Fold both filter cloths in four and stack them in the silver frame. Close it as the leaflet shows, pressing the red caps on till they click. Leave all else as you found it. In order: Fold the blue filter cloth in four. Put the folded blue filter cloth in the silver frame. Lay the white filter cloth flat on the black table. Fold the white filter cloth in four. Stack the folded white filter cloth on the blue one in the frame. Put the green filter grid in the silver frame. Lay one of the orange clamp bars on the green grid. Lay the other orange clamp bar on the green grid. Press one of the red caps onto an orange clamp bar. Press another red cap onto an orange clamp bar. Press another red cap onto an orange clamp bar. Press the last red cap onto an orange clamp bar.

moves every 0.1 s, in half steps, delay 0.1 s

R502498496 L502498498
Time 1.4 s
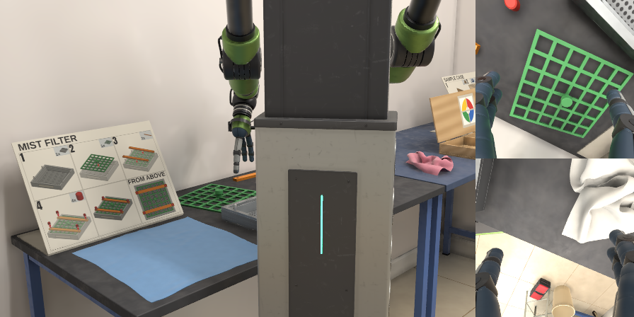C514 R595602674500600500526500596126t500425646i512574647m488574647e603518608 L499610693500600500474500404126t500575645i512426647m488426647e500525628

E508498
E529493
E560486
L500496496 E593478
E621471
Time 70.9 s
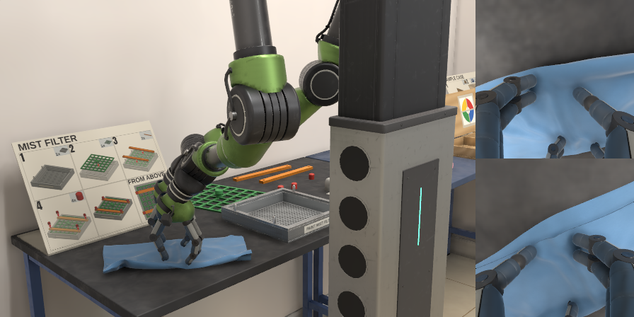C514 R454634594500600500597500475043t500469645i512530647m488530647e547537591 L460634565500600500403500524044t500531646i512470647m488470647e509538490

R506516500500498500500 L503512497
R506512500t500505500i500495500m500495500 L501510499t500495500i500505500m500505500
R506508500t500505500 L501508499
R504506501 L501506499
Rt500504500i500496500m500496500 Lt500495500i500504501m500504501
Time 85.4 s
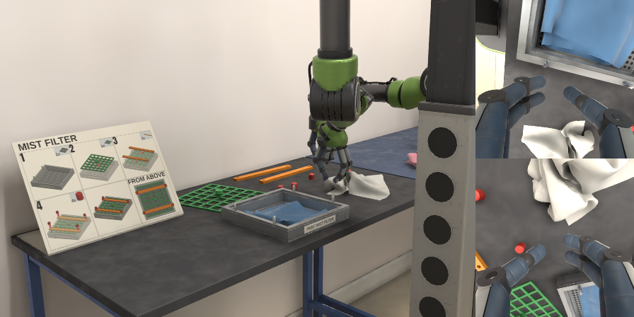C514 R565610703500600500553500415021t500480645i512519647m488519646e632542625 L566611653500600499421500561021t500520645i512481647m488481646e550542560

B493439500
B493443499
B494448499
B495453500
B496460500
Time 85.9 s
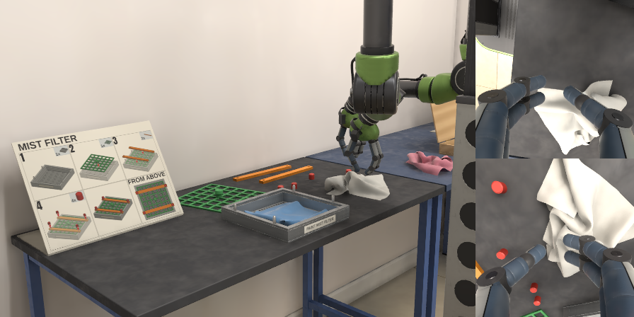C514 R591611722499600500553500415021t500480645i512519647m488519646e658542644 L592611672500600499421500561021t500520645i512481647m488481646e576542578

B496467500
B497474500
B498481500
B499490500
hold
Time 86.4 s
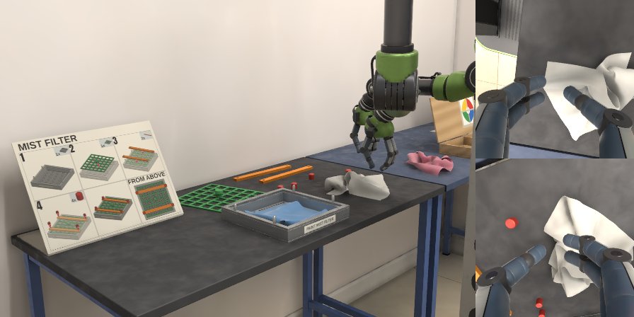C514 R602610730500600500553500415021t500480645i512519647m488519646e672542654 L603611680500600499421500561021t500520645i512481647m488481646e590542588

hold
R498502496 L497504497
R501536496500496500500 L497534503500496500500
R507574495500490500500 L496572510501494501500
R507594495500488500500 L495590512503492500500
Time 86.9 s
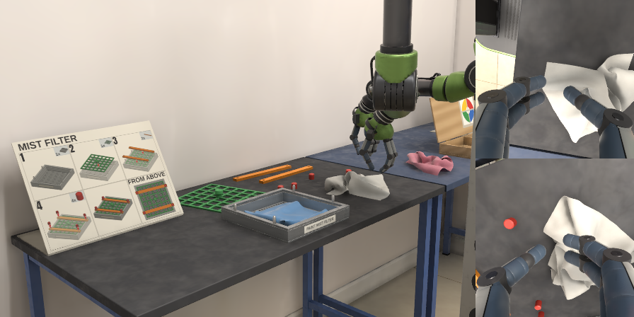C514 R602614730500600500554500416021t500480645i512519647m488519646e672542655 L603614680500600499420500560021t500520645i512481647m488481646e590542589

R504592496 L495590509
R501580496 L496578502
R501570496 L497570497
R501550496 L498550496
R500528497 L500528497
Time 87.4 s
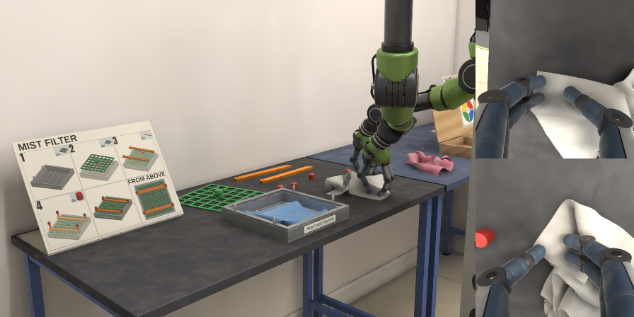C514 R603633729500600500558500418021t500480645i512519647m488519646e669542658 L602633682500600500419500558021t500520645i512481647m488481646e593541596

R500514497 L501512499
R503510497 L501512496
R503508497m500502502 L500510497m500500501
Rt500503500i500497500m500500502 L500508497t500498501i500502501m500502501
R501506499t500505500i500495500m500498502 L500506497t500496501i500504501m500503501
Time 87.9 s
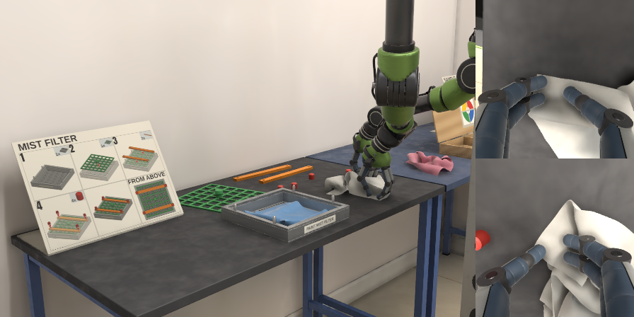C514 R603634729499600500558501418020t500480645i512518646m488518645e668542659 L602634682500600501419499558020t500519645i512482646m488482646e593541598

Lm500504500
Rt500504500i500495500m500498501 Lt500495500i500505500m500505500
Rt500504500i500495500m500498501 L498506496t500495500i500505500m500505500
Rt500504500i500495500m500498501 Lt500495500i500505500m500504500
Rt500504500i500495500m500498501 Lt500496500i500504500m500504500
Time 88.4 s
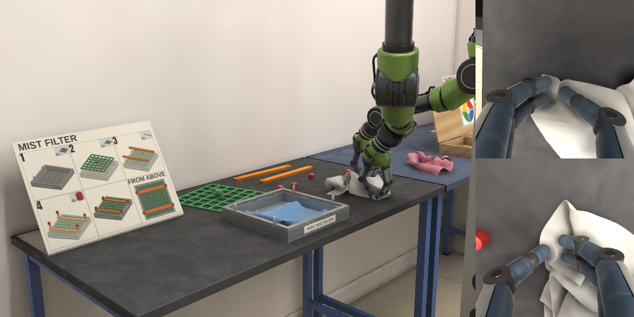C514 R603634729499600500558500418008t500487645i512512647m488513645e668542659 L602634683500600501419499558007t500513645i512489646m488488646e593541598

Rt500504500i500495500m500498501 Lt500496500i500504500m500504500
Rt500504500i500495500 Lt500496500i500504500m500504500
Rt500504500i500495500m500498501 L500506494i500504501m500504501
Rt500504500i500495500 Lt500496500i500504500m500504500
Rt500504500i500495500m500498501 Lt500501500i500505500m500505500
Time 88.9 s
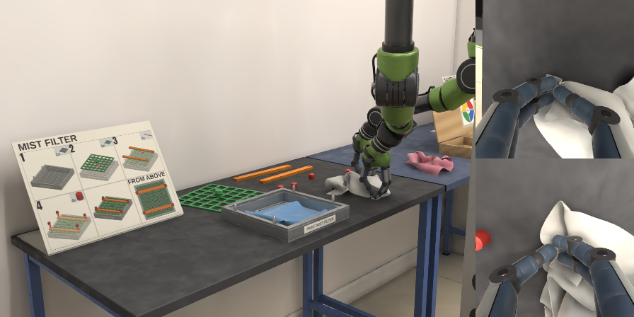C514 R603634730499600500558501418000t500492645i512505647m488510645e668542659 L602634683500600501419500558000t500508645i512494647m488492647e593541598

R503508497t500504501 L498508496i500506500m500506500
Rt500505500m500498501
R503508497i500497499m500498501 Li500501500m500503500
Rt500502499m500497501 L497506497t500490496i500506497m500506497
R504508496t500506497i500494497m500498499 Lt500481491i500513493m500513493
Rt500515492i500487494m500491496 Lt500474486i500519489m500518489
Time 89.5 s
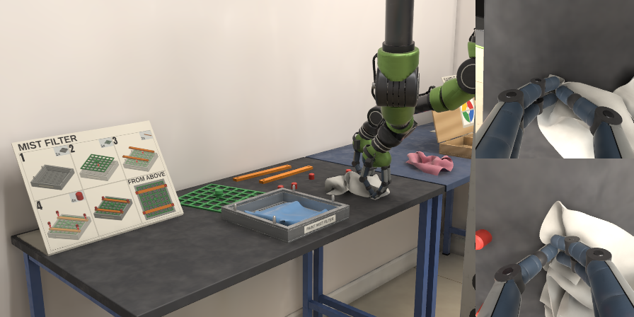C514 R603634730499600501558501418000t500495646i512504648m488508646e668542659 L602634682500600501419500558000t500510645i512498647m488496647e593541598

Rt500523486i500481490m500485493 L498506496i500518490
R503506497t500525485i500480489m500483492 Lt500477487
L500506494
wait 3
R504484496 L500486497
R507464495 L501464499
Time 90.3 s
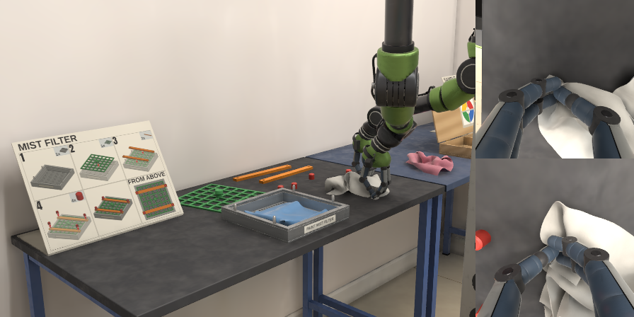C514 R603634730499600500558501418000t500497645i512500646m488508645e668542659 L602634683500600501419500558000t500507645i512499646m488497646e593541598

R507444495 L503442503
R505440494 L504438501
R505456494 L503456500
R501478496
hold
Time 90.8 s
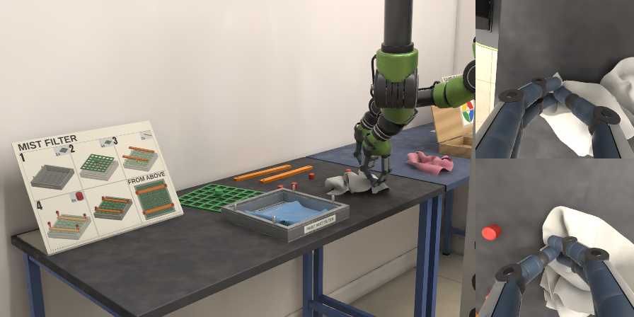C514 R604625729500600500558501418000t500498645i512500646m488508646e672542655 L603625683500600501419500558000t500507644i512499646m488497646e592541594

hold
hold
hold
hold
R506458500500502500500 L496460496499498501500
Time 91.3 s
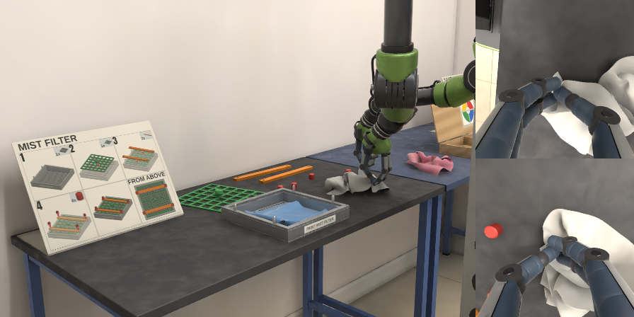C514 R604624729500600500558500418000t500498645i512500646m488508646e672542655 L603624683500600500419500558000t500507644i512499646m488497646e592541594

R507420504501504499500 L491420495499496501500
R509390508501506499500 L488390495499496499500
R510384507499508499500 L486386492499496499500
R510384507499508499500t500522486 L483384492
R514384508499510499500 L480382495499498501500
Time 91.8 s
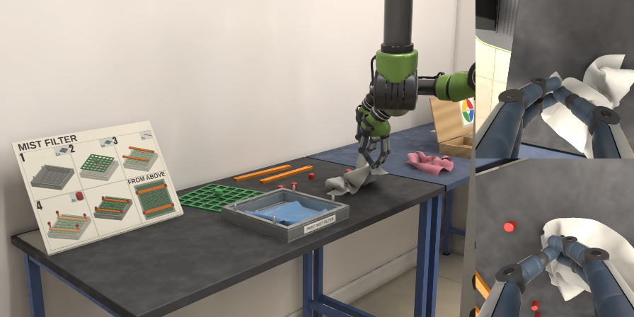C514 R605608730500600500555500417000t500498645i512500646m488508646e674542653 L601608682500600500417501556000t500507644i512499646m488497646e591542590

R519382509500514497500 L474382495499502501500
R525380512499520499500 L469382496499508501500
R527380512500522500500 L464382494499512501500
R529380510500522500500 L462380495500512500500
R531380507501522499500 L459380498500514500500
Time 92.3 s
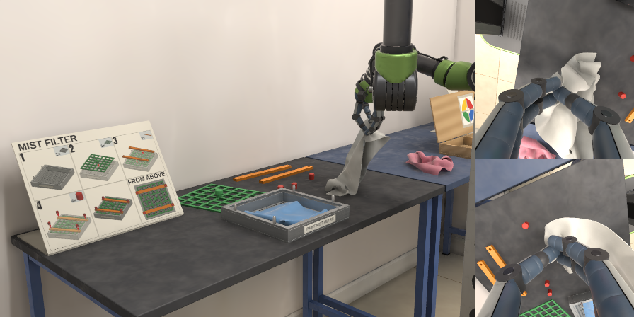C514 R610581733500600500545500411000t500498645i512500646m488508646e673542653 L595581682500600499419500559000t500507644i512499646m488497646e590542589

R534382507499520499500 L455382499499518499500
R538384505499520499500 L449386505499524501500
R544388502499518499500 L445388509499528501500
R544390500501518499500 L447392511500526500500
R541392497501520499500 L450394511500522500500
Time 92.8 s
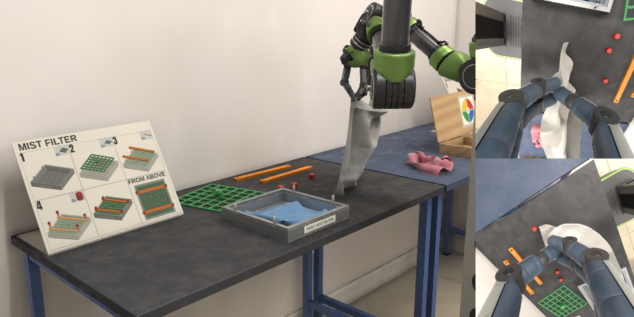C514 R618555734500600500530500405000t500498645i512500646m488508646e669542658 L584555683500600499429501571000t500507644i512499646m488497646e589541595

R538396494500524497500 L454396512500518500500
R531404493499524499500 L459404512
R520434493499518499500 L475436507500506500500
L489470503
L499492499
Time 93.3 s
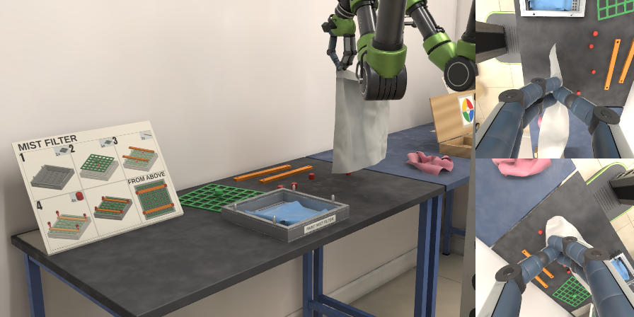C514 R625534734500600500514500401000t500498645i512500646m488508646e662541668 L574534686500600499438501579000t500507644i512499646m488497646e587538610

hold
hold
hold
hold
hold
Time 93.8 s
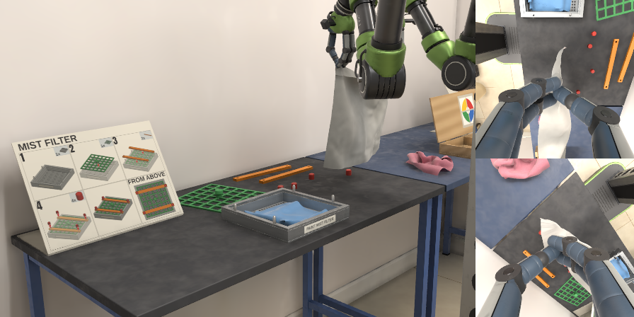C514 R626533733501600500513500401000t500498645i512500646m488508646e661541669 L574533686500600499439501579000t500507644i512499646m488497646e587538611

hold
hold
R500498497
hold
hold
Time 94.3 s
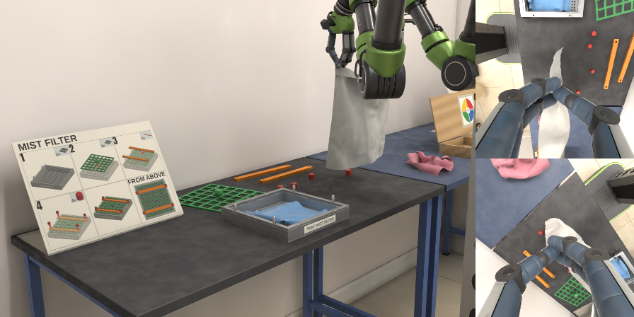C514 R626533733501600500513500401000t500498645i512500646m488508646e661541669 L574533686500600499439501579000t500507644i512499646m488497646e587538611

hold
hold
hold
hold
hold
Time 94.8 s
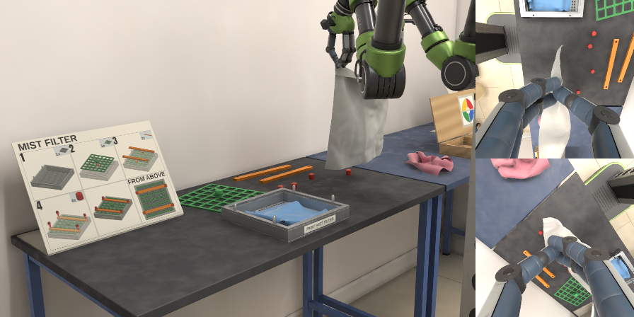C514 R626533734501600500513500401000t500498645i512500646m488508646e661541669 L574533686500600499439501579000t500507644i512499646m488497646e587538611

hold
hold
hold
hold
hold
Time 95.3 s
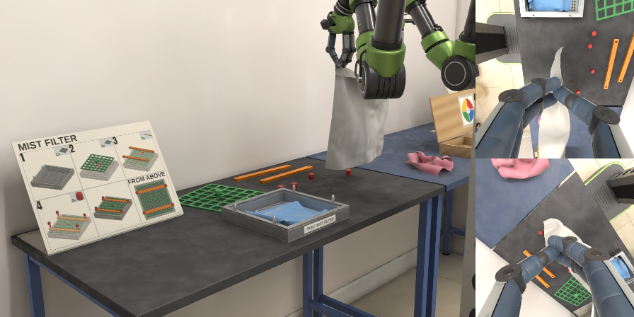C514 R626533734501600500513500401000t500498645i512500646m488508646e661541669 L574533686500600499439501579000t500507644i512499646m488497646e587538611

hold
hold
hold
hold
hold
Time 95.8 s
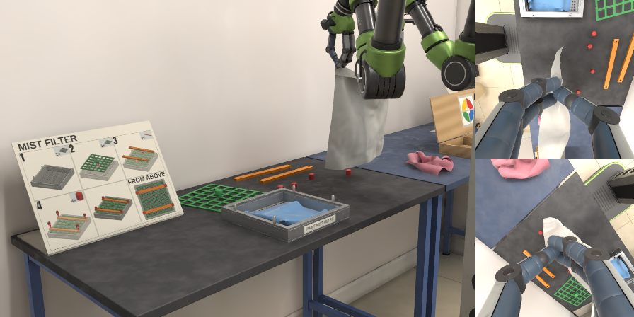C514 R626533734501600500513500401000t500498645i512500646m488508646e661541669 L574533686500600499439501579000t500507644i512499646m488497646e587538611

hold
hold
hold
hold
hold
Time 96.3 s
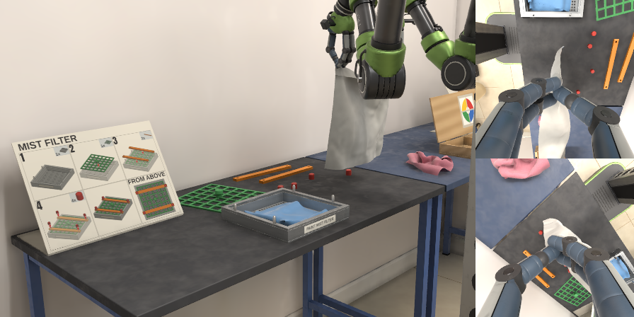C514 R626533734501600500513500401000t500498645i512500646m488508646e661541669 L574533686500600499439501579000t500507644i512499646m488497646e587538611

hold
hold
hold
hold
hold
hold
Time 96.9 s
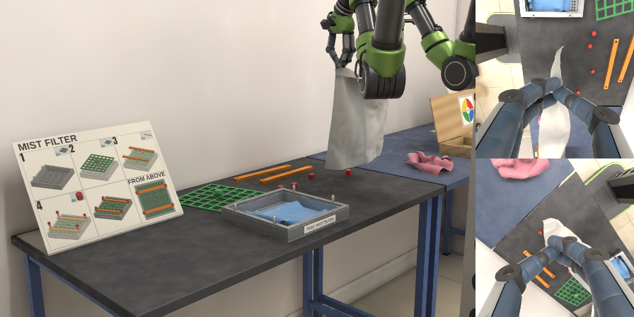C514 R626533734501600500513500401000t500498645i512500646m488508646e661541669 L574533686500600499439501579000t500507644i512499646m488497646e587538611

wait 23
Lm500517491
hold
hold
hold
hold
hold
B500501500
B501507500
B502516500
B502525500
B503532501
B504540501
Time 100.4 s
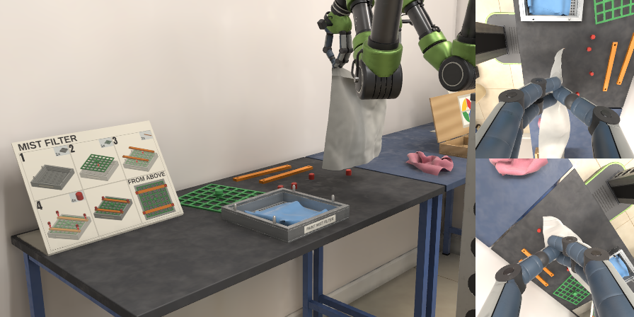C514 R622533731501600499513499401000t500498645i512500646m488508646e656541665 L570533683500600499439501579000t500507644i512499646m488497646e582538607

B504547501
B505553501
B505558501
B506562501
B506566502
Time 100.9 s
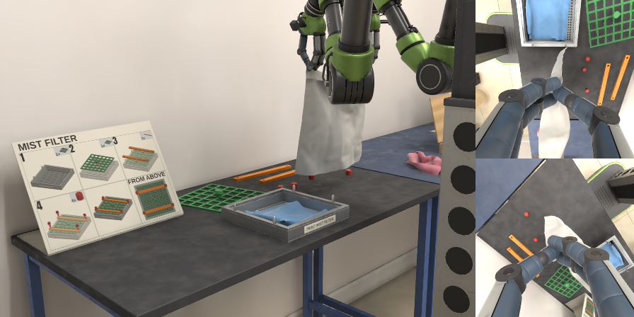C514 R599533714501600500514500401000t500498645i512500646m488508646e635541650 L548533666500600499438501579000t500507644i512499646m488497646e561538591

B507569502
B507570501
B507570501
B506570502
B506569502
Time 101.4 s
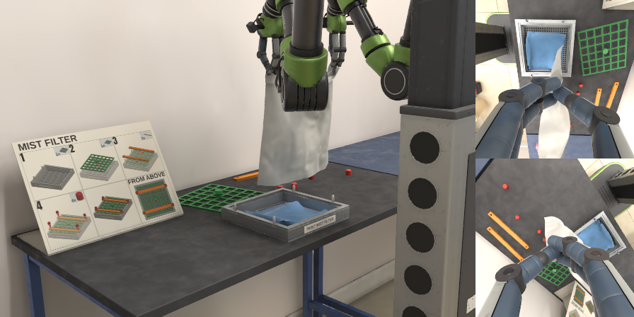C514 R572533694501600500514500401000t500498645i512500646m488508646e605541628 L520533646500600499438501578000t500507644i512499646m488497646e532538569

B506566501
B506563501
B505558501
B505553501
B505547501
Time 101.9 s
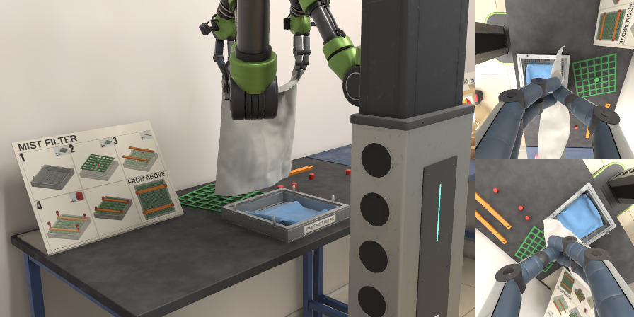C514 R542533672501600500515500401000t500498645i512500646m488508646e577541606 L491533623500600499437501578000t500507644i512499646m488497646e504538547

B504540501
B503532501
B502524501
L507498501 B501516500
B501508500
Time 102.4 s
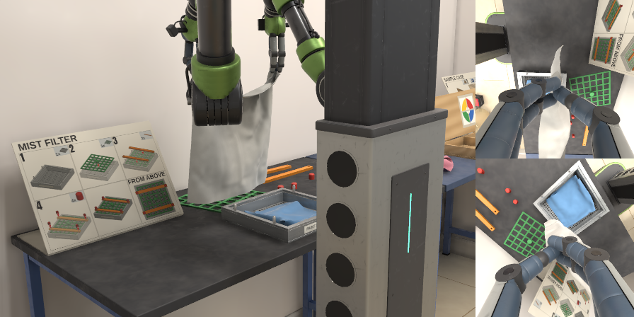C514 R524533658501600500515500401000t500498645i512500646m488508646e561541594 L473533609501600499437501578000t500507644i512499646m488497646e488538535

hold
hold
hold
hold
hold
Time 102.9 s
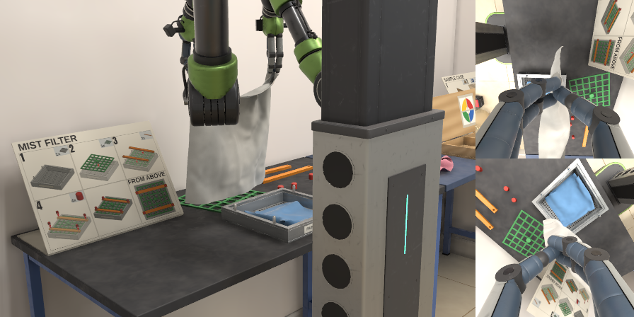C514 R522533657501600500515500401000t500498645i512500646m488508646e559541593 L472533608500600499437501578000t500507644i512499646m488497646e486538533

hold
hold
hold
hold
R473500491 L470500491500492500500
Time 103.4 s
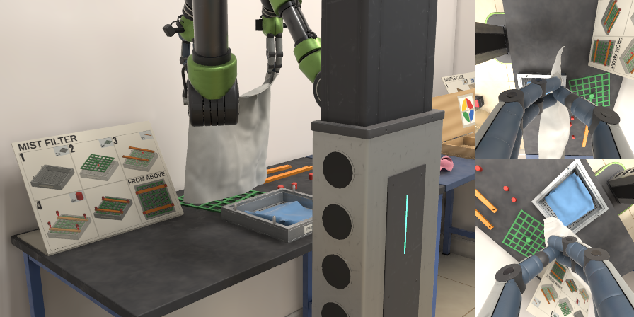C514 R522533656501600500515500401000t500498645i512500646m488508646e559541593 L471533608500600499437501578000t500507644i512499646m488497646e486538533

R442502483500502500500 L439502483500486500500
R417502477500504500500 L416504475500480500500
R412502477 L409504474500480500500
R415502477501504501500 L410504473501480501500
R417502477501504501500 L412504474501480501500
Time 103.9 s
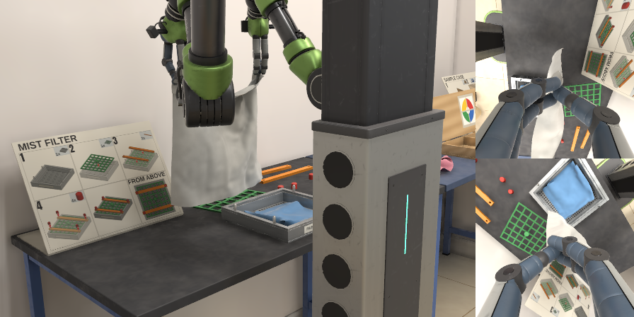C514 R510534654501600500513499401000t500498645i512500646m488508646e554540594 L459534605501600499430501571000t500507644i512499646m488497646e482538532

R419504478 L414504474501480501500
R419502478499504501500 L413502475499480501500
R417504477499504501500 L413502475499480501500
R416502478 L412502477499478501500
R416504478501504501500 L413504475501478501500
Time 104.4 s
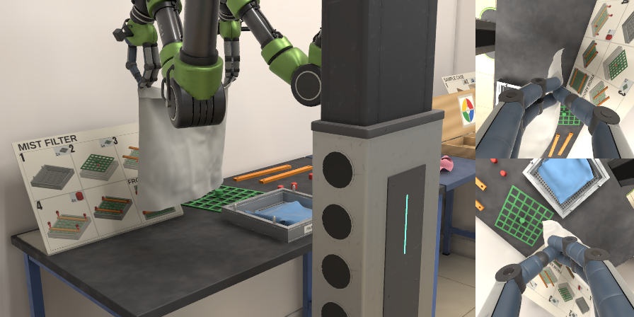C514 R491535649501600500510500401000t500498645i512500646m488508646e545538597 L439535600501600499419501559000t500507644i512499646m488497646e477538532

R416502478 L413504475501480501500
R417502477501504501500 L413504475501480501500
R417502477 L413502475500480503500
R419504478499504501500 L413502475500478503500
R419504478499504501500 L415504477500480503500
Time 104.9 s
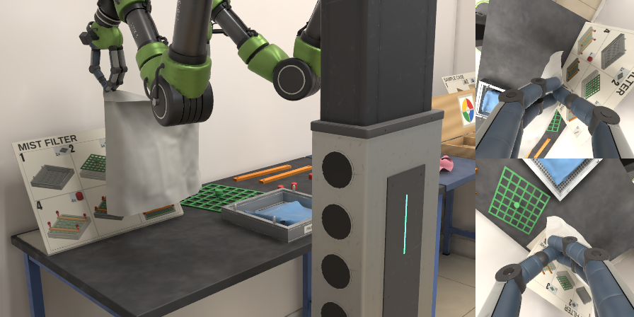C514 R472536645501600500508500400000t500498645i512500646m488508646e533534597 L418536595501600500411501546000t500506644i512499646m488497646e470536532

R423506479500504503500 L419506478500480500500
R430510481501504501500 L426510479500480500500
R447524483501508501500 L444522480
R467536485501514501500 L464536485500496503500
R488550489500518503500 L487552488500506503500
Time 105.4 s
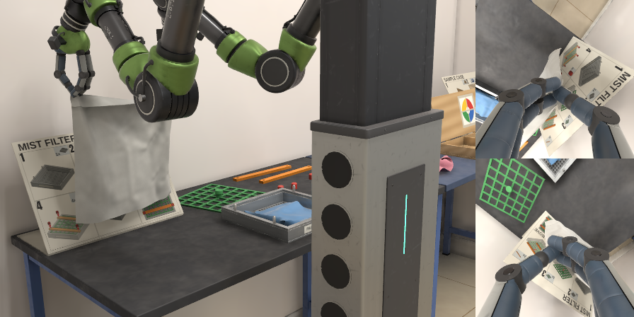C514 R455538641501600500504500400000t500498645i512500646m488508646e524529597 L400538591501600500405501532000t500506644i512499646m488497646e463534533

R503560489499520501500 L504560490501510501500
R515568484500520500500 L517566485500510500500
R523570478500520500500 L523568478500510500500
R533570468500516500500 L532570467501508501500
R541570459500514500500 L541570457501508501500
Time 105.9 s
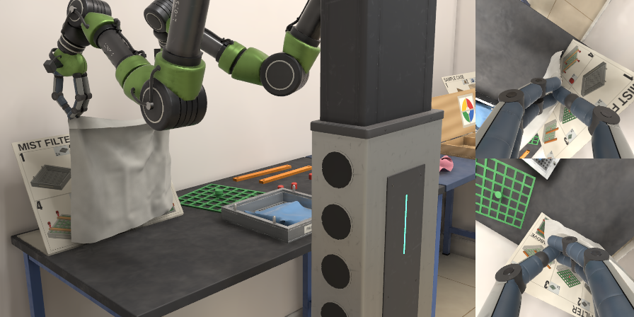C514 R455552638500600500489500401000t500498645i512500646m488508646e527532594 L400552588501600500407501537000t500506644i512499646m488497646e468538526

R548570449501510501500 L550570448501506501500
R554570443500510500500 L557570443500506500500
R558570442500510500500 L558572442500506500500
R558572442500510500500 L558572442500506500500
R558574442500510500500 L555572442500506500500
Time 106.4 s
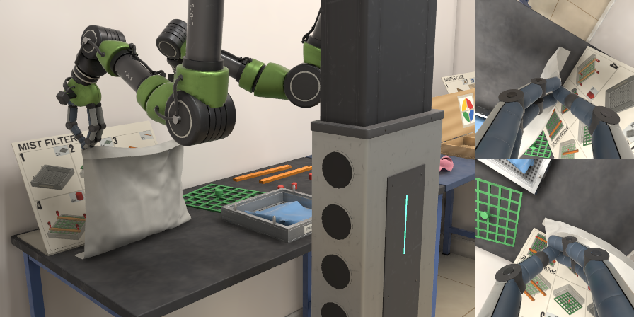C514 R465568627500600500480500402000t500498644i512500646m488508646e541538588 L410568577500600500409500542000t500506644i512499646m488497646e483542510

R555572442500510500500 L555572442500506500500
R555572442497512500500 L555572442
R554574443497512500500 L555574442500504500500
R555576445500514500500 L554576443
R552576445500516500500 L552576445
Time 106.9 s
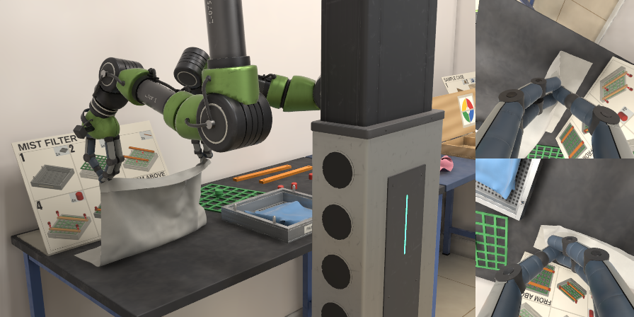C514 R475583615500600500473500404000t500498644i512500646m488508646e556541583 L421583565500600500411500545000t500506644i512499646m488497646e498541495

R552576445500516500500 L552576445
R552578445500516500500 L552578445
R554578446500516500500 L552578445
R554578446499516499500 L554578446
R551576446497516500500 L554574446
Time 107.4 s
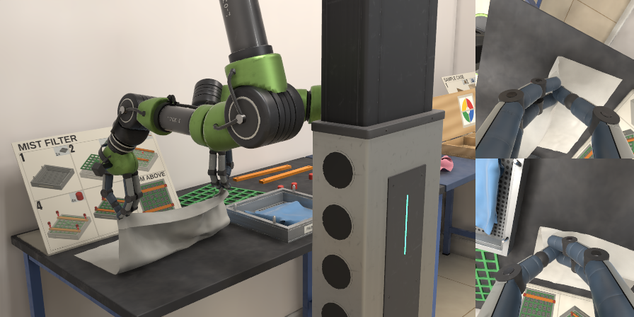C514 R488602601500600501460501408000t500498644i512500646m488508646e567542581 L433602551500600500411500546000t500506644i512499646m488497646e510537483

R551574446499516501500 L554574446
R550568448499518501500 L550568448500496500500
R550562451500520500500 L547564451500494500500
R544556454500522500500 L545556452501492501500
R543554455499524499500 L544554454500492500500
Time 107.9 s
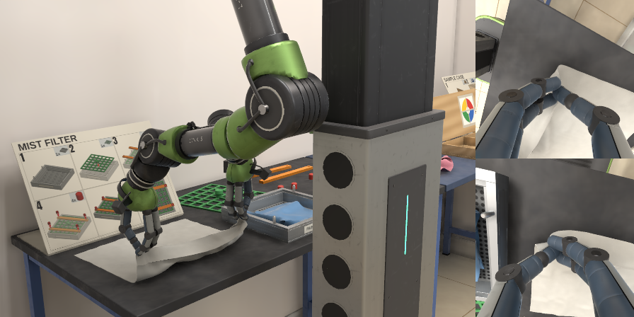C514 R499618590500600501448500414000t500498644i512500646m488508646e573542581 L445619540500600500410500545000t500506644i512499646m488497646e518532476

R543552455497524500500 L544552454500490500500
R541548457497522500500 L541548457500490500500
R530532471500516500500 L529532470
L514516486
hold
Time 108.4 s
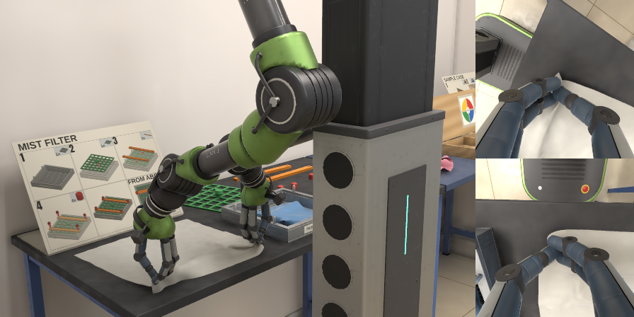C514 R508630580500600500435500424000t500498644i512500646m488508646e575542582 L454630530500600500408500539000t500506644i512499646m488497646e522529471

R500500500
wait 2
R500500500
Rt500518488i500486491m500485493 Lt500482490i500514492m500514492
Rt500504495i500499496m500496497 Lt500495496i500501497m500502497
Rt500487500i500515500m500507500 Lt500509500i500488500m500488500
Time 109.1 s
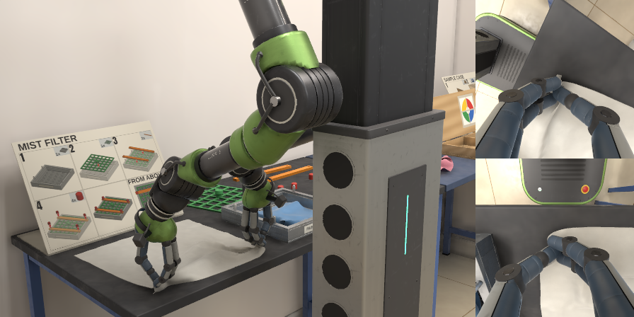C514 R508630580500600500434500425000t500498644i512500646m488508646e575542582 L454630530500600501408500538000t500506644i512499646m488497646e522529471

Rt500484501m500512501 Lt500515502i500484501m500486501
Rt500480503i500515502m500514502 Lt500517502i500481501m500483501
Rt500488502i500511501m500508501 Lt500510502i500488501m500490501
Rt500495501 Lt500503500i500495500m500496500
hold
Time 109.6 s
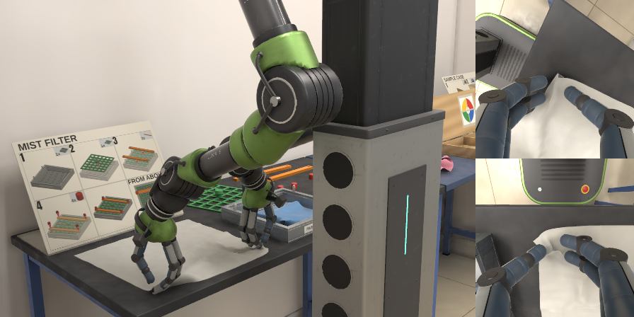C514 R508630580500600500434500425022t500479645i512517646m488520646e575542582 L454630530500600501408500538024t500522645i512480646m488481646e522529471

R500484500 L501484499t500499500
R500458500 L501458499
R499438501500496500500t500492500i500509500m500508500 L499438501t500509500i500491500m500491500
R496436507500490500500t500490500i500510500m500510500 L496434507t500510500m500490500
R490446513500478500500 L489446514i500492500
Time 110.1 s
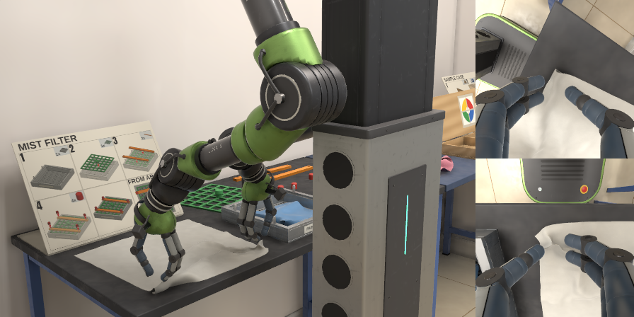C514 R508624580500600500434500425027t500477646i512522646m488522646e577542582 L454624530500600500408500538027t500523645i512478646m488479647e524527469

R482460522500468500500 L482460522500502500500
R475470526500460500500 L475470526
R472476529500456500500 L472474529500502500500
R474480528500454500500 L472478529500502500500
R475484529500454500500 L474484528500504500500
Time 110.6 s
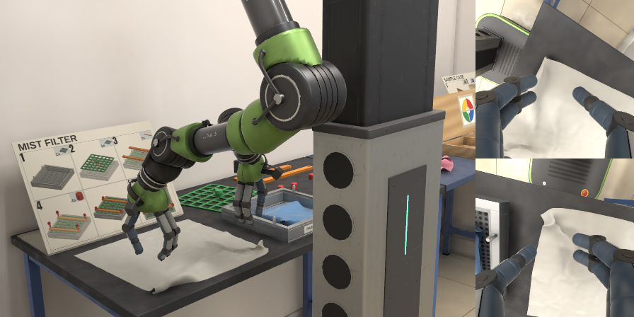C514 R504615584500600500454500411044t500469646i512530646m488530646e579542582 L450615534500600501408500539044t500531645i512470647m488470647e523528470

R475486529501456501500 L474488528
R475490529501456501500 L474490528
R475492529501456501500 L472492529500502500500
R474492528501454501500 L474492530500504500500
R474490530501454501500 L472490529
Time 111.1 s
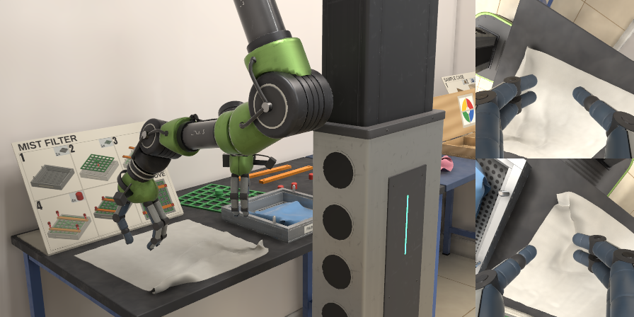C514 R498612591500600500487500401044t500469646i512530646m488530646e580541582 L444612541500600501409500541044t500531645i512470647m488470647e518532475

R474488528500454500500 L474486528
R475486529500456500500 L474484528500502500500
R474484528501456501500 L475484529
R475482529501456501500 L474484530500504500500
R475484529501456501500 L474484528
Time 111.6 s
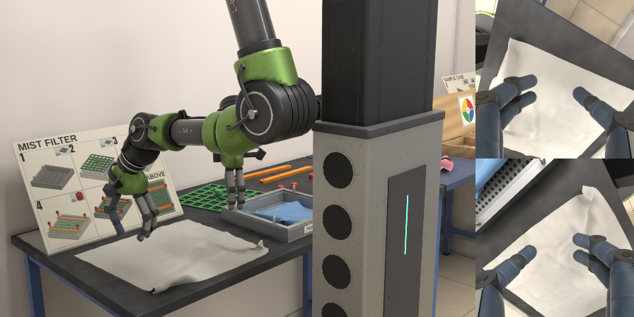C514 R492609597501600500523500403044t500469646i512530646m488530646e581541581 L437610547500600501410500543044t500531645i512470647m488470647e513535480

R475484529501456501500 L474484528500504500500
R472484529500456503500 L474484528
R472482529499454501500 L474484528
R475482529500454500500 L474482528500502500500
R479486525501464501500 L479486522
